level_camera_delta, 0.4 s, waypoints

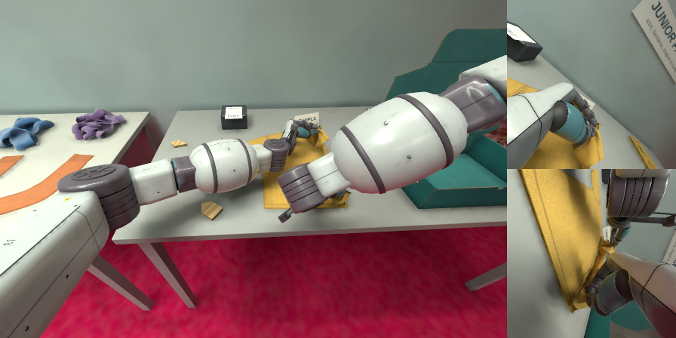R 260 446 402, 81 58 6, -7 0 100, 0, tips 22 53 151, 29 70 154, 6 67 152. L 237 405 673, 92 20 33, 33 1 -94, 0, tips 18 -54 151, 29 -69 154, 6 -69 153. Base. Head -5 42. Camera 492, 0 67 74, 100 0 0

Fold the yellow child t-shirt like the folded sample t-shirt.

R495501499t503520491i500482493m500495498 L481507500493498518500t506479491i500516493m501506497 E499499
